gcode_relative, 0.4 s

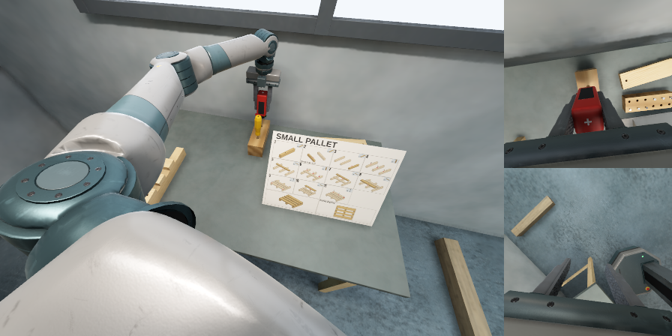R 424 -542 278, 0 0 -100, -91 40 0, 76. L 726 454 181, 0 0 -100, 39 -92 0, 42. Base. Head 37 54. Camera 115 44 729, 47 36 -81, 61 -80 0

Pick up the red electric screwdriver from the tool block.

T2 G91 G1 X4.2 Y-15.2 Z66.5 A0.0 B0.0 C0.0 S31.9
